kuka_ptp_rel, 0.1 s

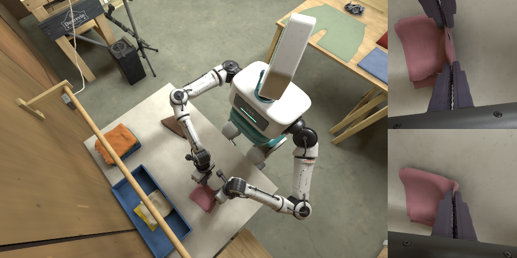R joints 93 8 -103 86 89 -63 -22, 481 77 40, 14 24 -96, -97 -16 -18, 4. L joints 51 42 -50 114 63 -95 -25, 467 160 42, 21 -18 -96, -97 -15 -19, 4. Torso joints 292. Base. Camera 611 214 1152, -24 -35 -91, -78 62 -4

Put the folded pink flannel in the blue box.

R: PTP_REL {A1 0.52, A2 0.52, A3 0.16, A4 0.96, A5 -0.71, A6 0.25, A7 0.61}
R: GRIP(0.2)
L: PTP_REL {A1 0.63, A2 -0.13, A3 0.02, A4 0.38, A5 -0.31, A6 -0.41, A7 0.03}
L: GRIP(1.9)
